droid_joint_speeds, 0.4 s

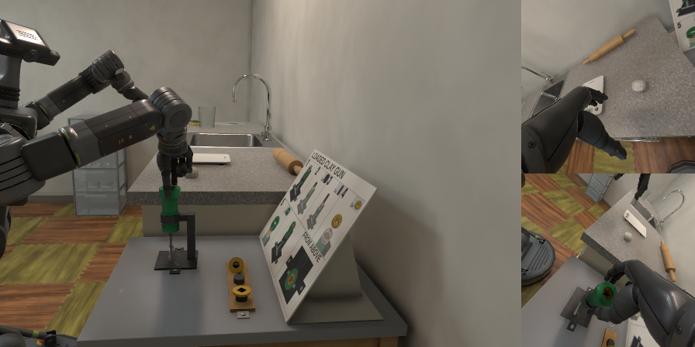R joints 143 88 -114 98 125 -88 -54, 397 -418 186, 1 0 -100, 36 93 0, 55, tips 15 12 125, 24 82 125, 6 82 126, -10 40 66, -21 39 60. L joints 132 18 -84 107 87 -96 89, 437 -11 283, 0 0 -100, -100 0 0, 96, tips 15 12 123, 21 -106 124, 4 -106 125, -13 -107 122, -28 -104 102. Torso joints 178. Camera 157 -1300 437, 47 85 -23, 88 -48 3

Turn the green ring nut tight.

[0.00, 0.00, 0.00, 0.00, -0.01, -0.01, 0.03, 0.53, 0.000, 0.013, 0.000, 0.000, -0.011, 0.000, 0.000, -0.015, 0.000, 0.000, 0.000, 0.000, 0.000, 0.000, 0.000, 0.00, 0.00, 0.00, 0.00, 0.00, 0.00, 0.00, 0.00, 0.000, 0.000, 0.000, 0.000, 0.000, 0.000, 0.000, 0.000, 0.000, 0.000, 0.000, 0.000, 0.000, 0.000, 0.000, 0.000]
